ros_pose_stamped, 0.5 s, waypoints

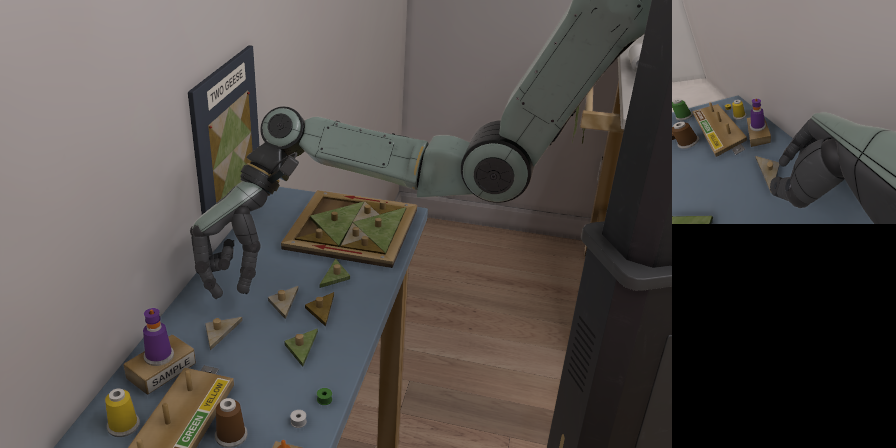R 210 550 914, -48 -3 -88, -1 100 -3, 10, tips 19 36 149, 21 77 150, 8 53 89, -13 49 79. Base. Camera -757 566 1603, 84 -16 -52, -19 -98 -1
pose: {position: {x: 0.2104, y: 0.5496, z: 0.9137}, orientation: {x: 0.000, y: -0.968, z: 0.015, w: 0.249}}
gripper: {position: 0.0096}
thumb: {thumb_x: 0.0195, thumb_y: 0.0359, thumb_z: 0.1485}
index: {index_x: 0.0205, index_y: 0.0768, index_z: 0.1504}
middle: {middle_x: 0.0084, middle_y: 0.0525, middle_z: 0.0893}
ring: {ring_x: -0.0134, ring_y: 0.0487, ring_z: 0.0793}
base: {forward: 0.0000, left: 0.0000, turn_left: 0.000}

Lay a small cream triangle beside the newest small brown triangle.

pose: {position: {x: 0.1808, y: 0.5775, z: 0.8978}, orientation: {x: 0.063, y: -0.967, z: 0.029, w: 0.246}}
gripper: {position: 0.0093}
thumb: {thumb_x: 0.0199, thumb_y: 0.0364, thumb_z: 0.1485}
index: {index_x: 0.0202, index_y: 0.0760, index_z: 0.1504}
middle: {middle_x: 0.0083, middle_y: 0.0525, middle_z: 0.0894}
ring: {ring_x: -0.0134, ring_y: 0.0487, ring_z: 0.0791}
